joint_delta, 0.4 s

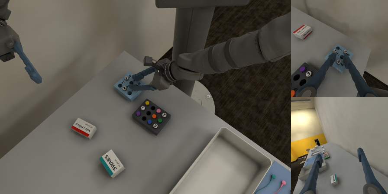R joints 131 17 120 117 53 148 154, 489 -493 363, 91 41 -7, 41 -91 -7, 124. L joints 101 -8 -134 108 134 10 134, 290 -237 59, -19 -74 -65, -97 25 0, 26. Camera 737 -156 790, -47 -5 -88, -1 100 -5

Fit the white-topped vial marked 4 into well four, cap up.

L539598566576496465510534
